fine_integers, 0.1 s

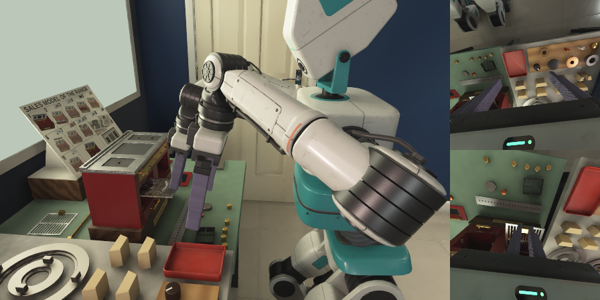R 487 94 180, 26 0 -97, -1 100 0, 17. L 364 320 269, 20 0 -98, 0 100 0, 128. Base. Camera 252 819 592, 12 -92 -38, -99 -12 -1
48739,9363,18048,-108,28775,31,1696,36439,31977,26939,19,29443,-69,12800,0,0,0

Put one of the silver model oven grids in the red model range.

51072,9434,17948,-227,28768,54,46,36442,31980,26937,19,29444,-72,12800,8,-1,0
